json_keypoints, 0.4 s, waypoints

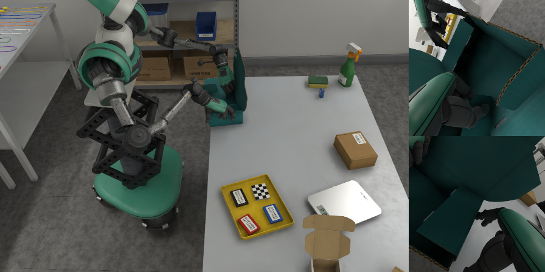R 477 -131 816, 3 -2 -100, 98 19 2, 96, tips 15 -9 124, 30 107 124, 6 103 126, -10 41 66, -21 39 59. L 522 97 785, 35 3 -94, -3 100 2, 0, tips 27 -41 124, 17 -47 123, 6 -45 62, -10 -43 56, -22 -42 50. Base. Camera 534 -1372 1917, -8 71 -70, 100 5 -6
{"right": {"points": [474.0, -128.7, 936.1, 420.4, -142.0, 814.8, 534.3, -120.0, 817.6], "thumb": [14.9, -9.0, 123.8], "index": [30.5, 106.6, 123.8], "middle": [6.1, 103.5, 125.6], "ring": [-10.0, 40.6, 65.6], "little": [-21.5, 39.4, 59.0]}, "left": {"points": [480.5, 93.9, 897.5, 522.0, 107.0, 785.3, 522.7, 87.0, 784.9], "thumb": [26.7, -40.7, 123.5], "index": [17.4, -47.4, 123.3], "middle": [6.2, -44.8, 62.3], "ring": [-9.8, -43.3, 55.9], "little": [-21.8, -41.7, 50.2]}, "base": [0.0, 0.0, 0.000]}

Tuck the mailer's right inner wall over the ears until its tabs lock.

{"right": {"points": [478.8, -126.7, 936.2, 441.5, -133.1, 815.6, 519.3, -115.8, 816.9], "thumb": [16.0, 21.4, 127.0], "index": [22.9, 89.4, 128.4], "middle": [6.6, 91.0, 126.6], "ring": [-10.0, 40.6, 62.7], "little": [-20.5, 39.4, 55.9]}, "left": {"points": [478.7, 91.2, 887.5, 519.4, 102.6, 774.8, 520.1, 82.6, 774.8], "thumb": [20.9, -77.2, 102.7], "index": [24.8, -16.8, 102.4], "middle": [6.2, -44.7, 62.3], "ring": [-10.0, -42.7, 55.6], "little": [-21.8, -41.8, 50.6]}, "base": [-0.2, -0.6, 0.000]}
